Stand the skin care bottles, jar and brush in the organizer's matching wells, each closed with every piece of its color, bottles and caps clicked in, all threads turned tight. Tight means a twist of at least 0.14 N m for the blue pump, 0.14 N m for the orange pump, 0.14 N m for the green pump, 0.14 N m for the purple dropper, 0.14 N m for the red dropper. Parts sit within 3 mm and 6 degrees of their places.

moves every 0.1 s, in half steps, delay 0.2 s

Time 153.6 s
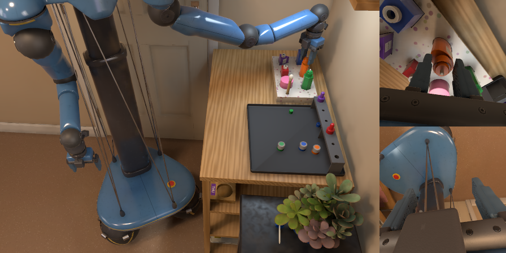C545 R383772458496599513400497492094e363699525 L628718566500600500563500423036e553669542

L500498500500384500500
L500498500500384500500
L500500500500384500500
L500500500500384500500
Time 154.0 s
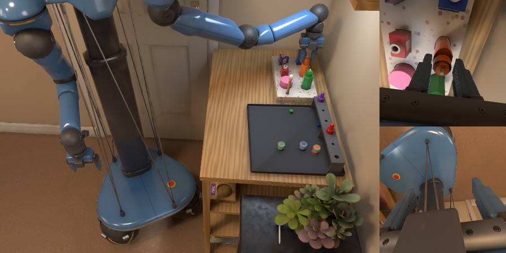C545 R383772458496599513400497492094e363699525 L628718566500600500600500501036e552670542

L500498500500384500500
L498498500500382500500
L498500500500382500500
L500500500500384500500
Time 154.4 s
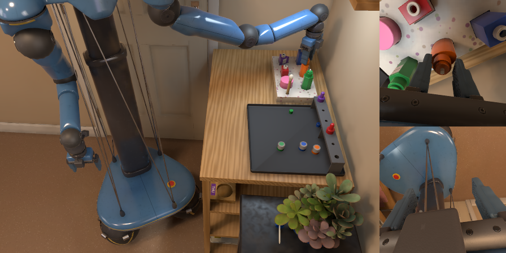C545 R383772458496599513400497492094e363699525 L628718566500600500553500585036e553669542

L500498500500384500500
L500498500500384498500
L500500500500384498500
L500500500500384500500
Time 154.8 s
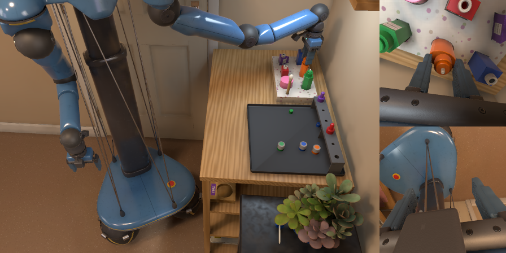C545 R383772458496599513400497492094e363699525 L628718566500600500466500594036e552670542

L500498500500384500500
L500498500500384500500
L500500500500384500500
L500500500500384500500
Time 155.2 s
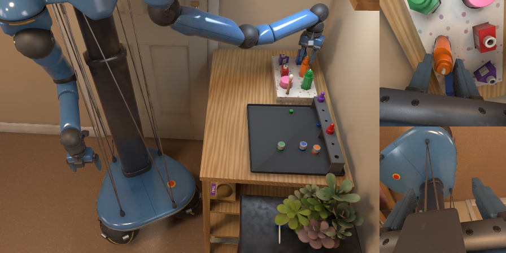C545 R383772458496599513400497492094e363699525 L628718566500600500410500543036e553669542

L498500500500384500500
L500500500500382498500
L500500500500382498500
L500498500500384500483
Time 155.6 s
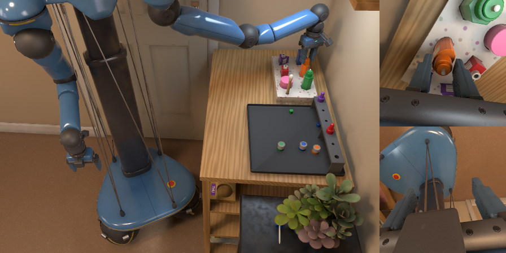C545 R383772458496599513400497492094e363699525 L628718566500600500415500447036e553669543

L500498500500384500500
L500498500500392500500
L498500498500434500500
L500500500500478500500
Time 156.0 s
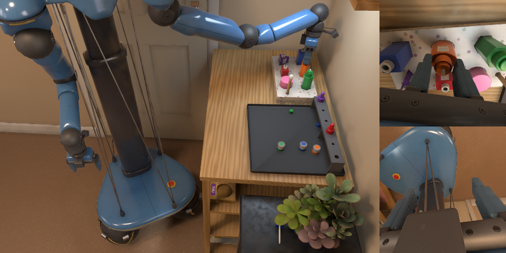C545 R383772458496599513400497492094e363699525 L628718566500600500478500402032e553669543

hold
hold
L500500500500500500490
hold
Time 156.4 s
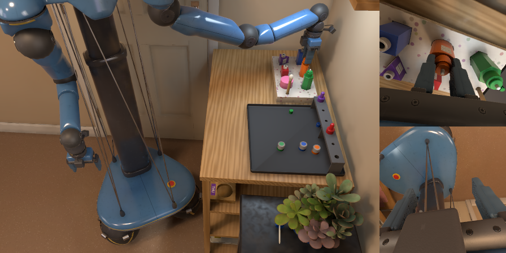C545 R383772458496599513400497492094e363699525 L628718566500600500508500400027e553669543

hold
L500502500500550500500
L500502500500600500500
L500502500500616500500
L500502500500616500500
L500502500500616500500
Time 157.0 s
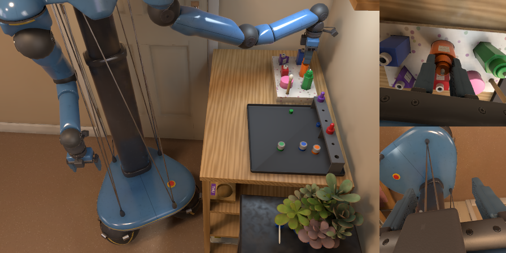C545 R383772458496599513400497492094e363699525 L628718566500600500470500404027e553669543

L500502500500616500500
L500502500500616500500
L500502502500616500500
L502502502500618500500
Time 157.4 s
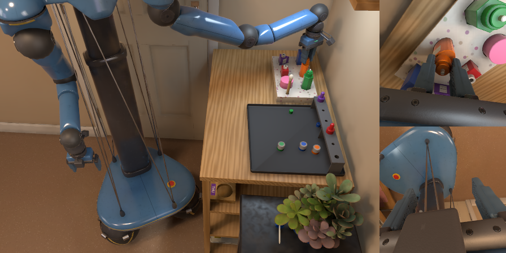C545 R383772458496599513400497492094e363699525 L628718566500600500407500463027e552670542

L502502502500616500500
L502502502500616500500
L502502500500618500500
L502502500502618500500
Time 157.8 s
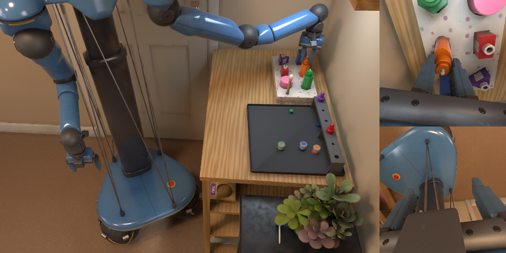C545 R383772458496599513400497492094e363699525 L628718566500600500413500549027e552670543

L502502500502616500500
L502502500500616500500
L502502500500616500500
L502504500500616500500
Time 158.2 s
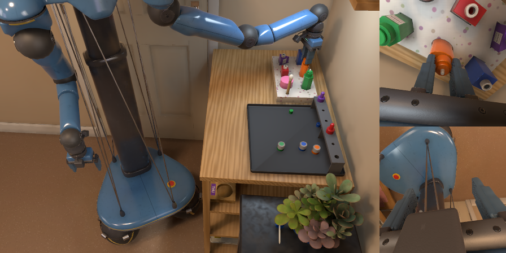C545 R383772458496599513400497492094e363699525 L628718566500600500485500599027e552670542

L502504500500616500500
L502504500500616500500
L502504500500618500500
L502504500500618500500
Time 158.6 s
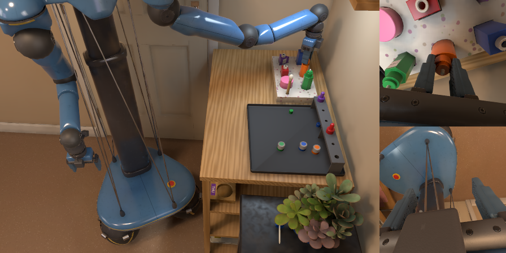C545 R383772458496599513400497492094e363699525 L628718566500600500575500566027e553669542

L502504500500616500500
L500504500500616500500
L500504500500616500510
L500504500500616500509
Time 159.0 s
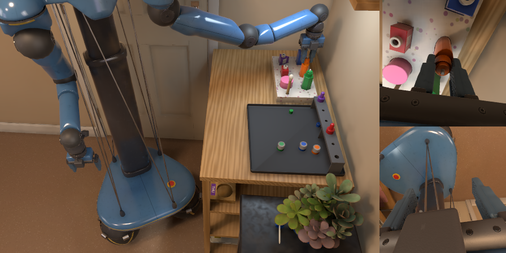C545 R383772458496599513400497492094e363699525 L628718566500600500600500493027e553669543

L500504498500608500500
L500502498500568500500
hold
hold
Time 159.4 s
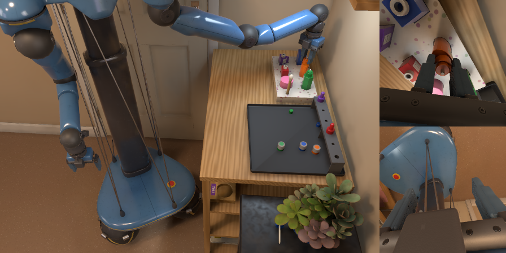C545 R383772458496599513400497492094e363699525 L628719566500600500554500416027e553669542

L500502500500500500500
hold
hold
hold
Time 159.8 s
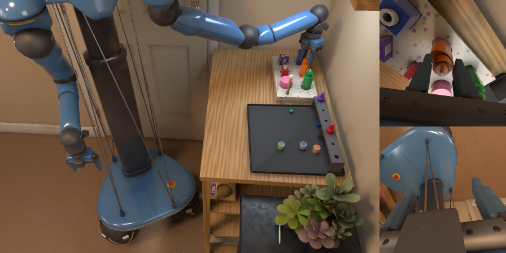C545 R383772458496599513400497492094e363699525 L628719566500600500550500414036e552670542

hold
L500498500500450500500
L500498500500402500500
L500500500500388500500
L500500500500386500500
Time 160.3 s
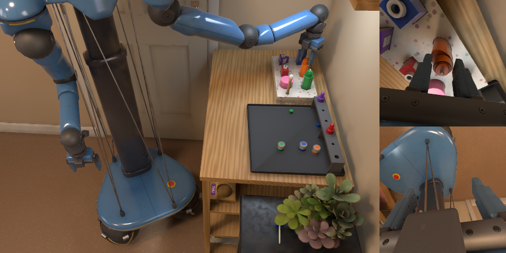C545 R383772458496599513400497492094e363699525 L628719566500600500571500430036e553669542

L500500500500384500500
L500498500500384500500
L500498500500386500500
L500500500502386500500
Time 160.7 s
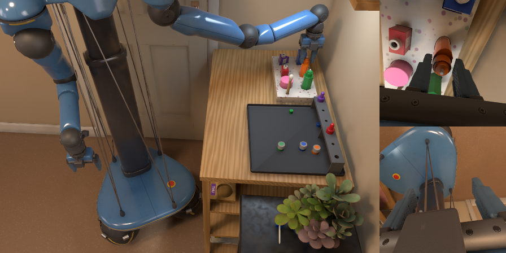C545 R383772458496599513400497492094e363699525 L628719566500600500598500521036e553669543

L498500500502384500500
L498500498500386498500
L500500500500386498500
L500498500500384500500
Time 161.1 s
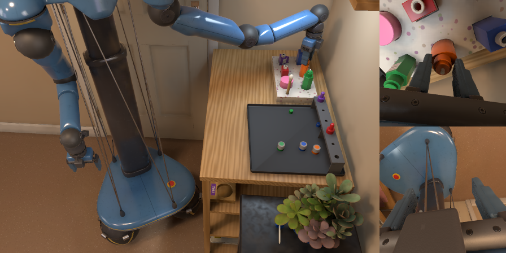C545 R383772458496599513400497492094e363699525 L628719566500600501555500583036e553669542

L500498500500386500500
L500500500500386500500
L500500500500384500500
L500498500500384500483
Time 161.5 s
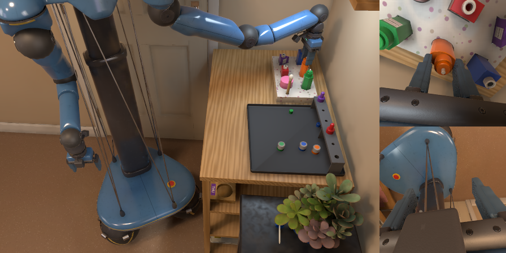C545 R383772458496599513400497492094e363699525 L628719566500600501460499592036e553669542

L498498500500386498500
L500498500500394498500
L500500500500434500500
hold
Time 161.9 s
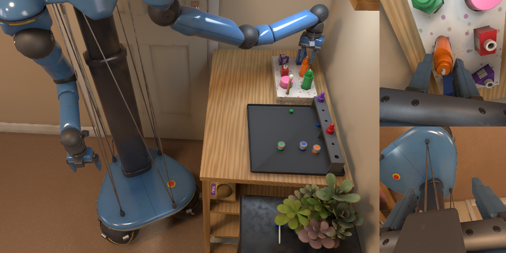C545 R383772458496599513400497492094e363699525 L628719566500600500404500530033e552670542

L500500500
hold
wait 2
L500500500500548500500
L500502500500598500500
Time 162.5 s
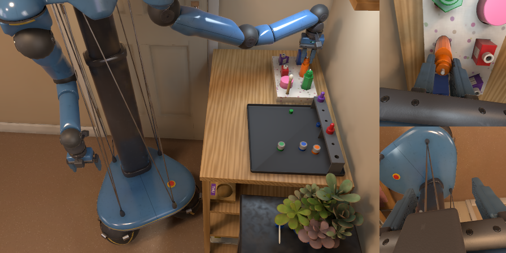C545 R383772458496599513400497492094e363699525 L628719566500600501402500520027e553669542

L500502500500614500500
L500502500500614500500
L500502500500614502500
L500502500500614502500
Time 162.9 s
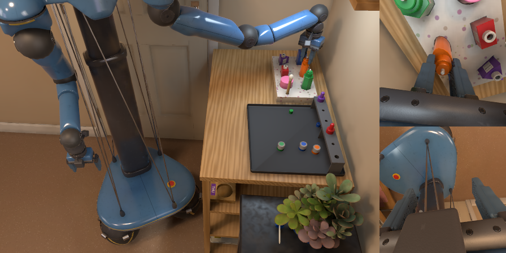C545 R383772458496599513400497492094e363699525 L628719566500600500430500571027e552670542

L500500500500616500500
L500500500500616500500
L500500500500614500500
L502500500500614500500
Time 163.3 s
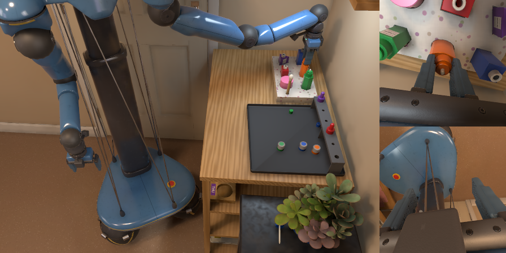C545 R383772458496599513400497492094e363699525 L628719566500600500511500599027e552670542

L502500500500614500500
L502500500502616500500
L500500500502616500500
L500500502500618500500
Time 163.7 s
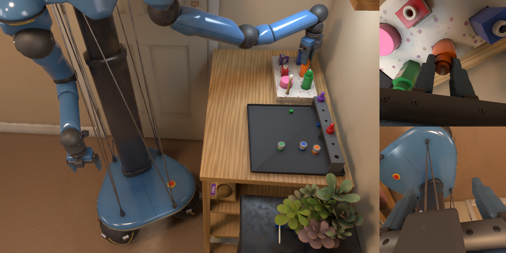C545 R383772458496599513400497492094e363699525 L628719566500600500589500546027e553669542

L502500502500618500500
L502500502500618500500
L502500500500616500500
L502500500500610500500
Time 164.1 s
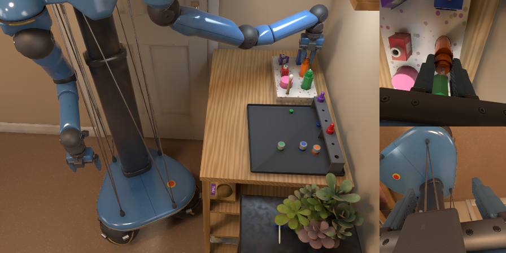C545 R383772458496599513400497492094e363699525 L628719566500600500592500460028e552670542

L500500500500568500500
hold
L500500498500506500500
hold
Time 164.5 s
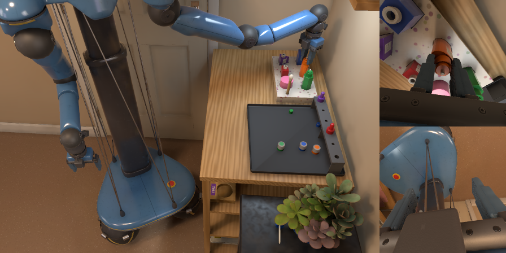C545 R383772458496599513400497492094e363699525 L628719566500600500552500414027e552670542

hold
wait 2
L500494500
L500490500
L500486500
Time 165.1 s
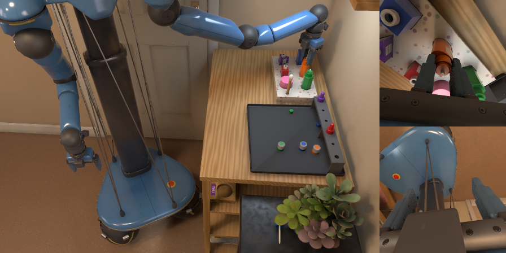C545 R383772458496599513400497492094e363699525 L628719566500600500551500414027e552670542

L500482498
L498494500500500500500
L498506500
L500510500
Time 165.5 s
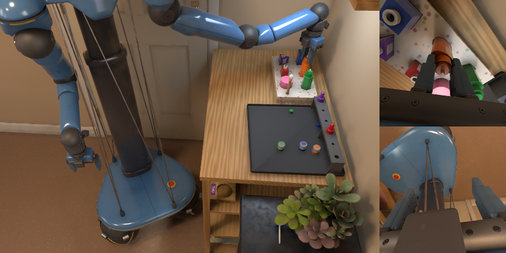C545 R383772458496599513400497492094e363699525 L628717566500600501550500414027e553669542

L500508500500500500510
L500502500500500500505
hold
hold
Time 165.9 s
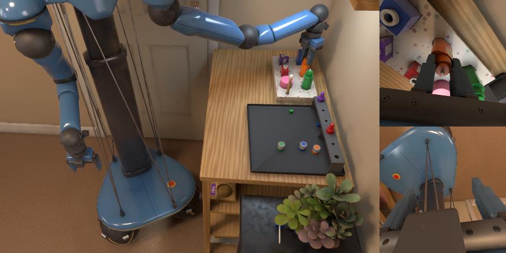C545 R383772458496599513400497492094e363699525 L628719566500600500550500414028e552670542

hold
hold
L500502500
L500504500
L500508500
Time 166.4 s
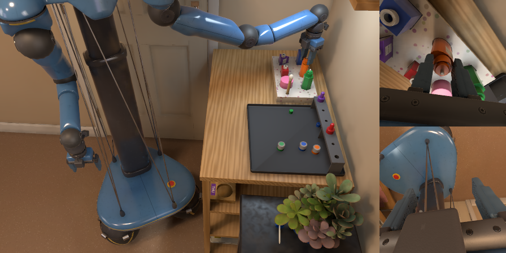C545 R383772458496599513400497492094e363699525 L628719566500600500551500414032e552670542

L500518500
L498528500500500502500
L498536500
L498544500
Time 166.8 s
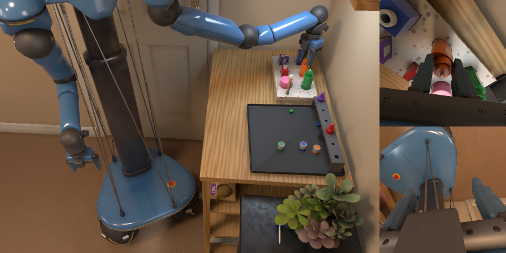C545 R383772458496599513400497492094e363699525 L628720566500600500551500414032e553669542

L500546500
hold
L498544500
hold
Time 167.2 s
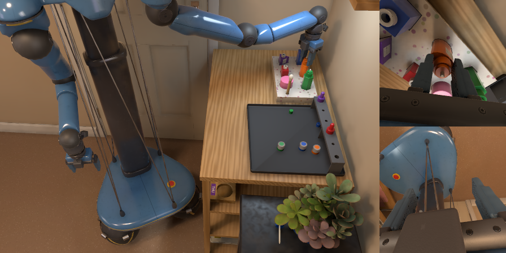C545 R382773458497599514400498492094e363699525 L628720566501600500551500414032e553668543

L498542500
L498534500
L500524500
L500512500500500502500
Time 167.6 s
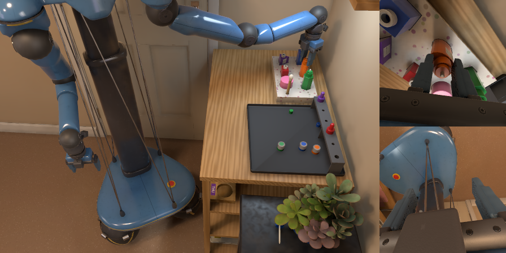C545 R382773458497599514400498492094e363699525 L628720566501600500551500414032e553668543

L500502500500500500507
L500496500
L500488500
L500476498502500498500
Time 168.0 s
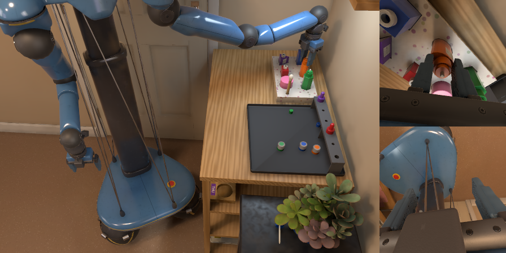C545 R383772458496599513400497492094e363699525 L628720566500600500551500414032e553670543

L498466496502500496500
L497458480502502492500
L496452458503504486500
L491456424505506484500
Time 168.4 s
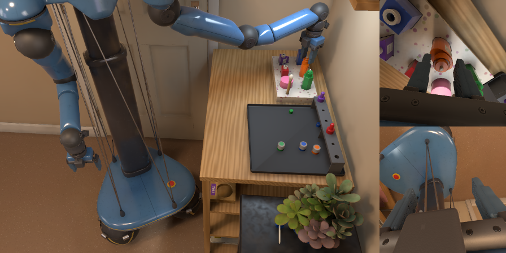C545 R383772458496599513400497492094e363699525 L628714565502600501550500414039e551672541

L484464393505506482500
L481478375503508480500
L479488369501510480500
L480496367501512482500
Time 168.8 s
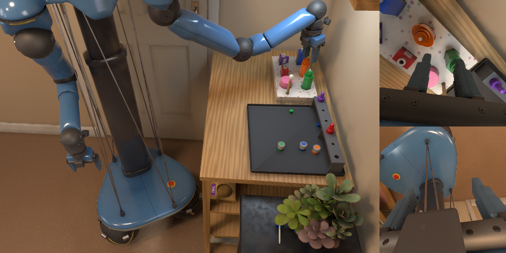C545 R383772458496599513400497492094e363699525 L626705547516599504546496411039e545685530

L480500367501512486503
L480500367499512488500
L480500367499514488500
L478500367500514492500
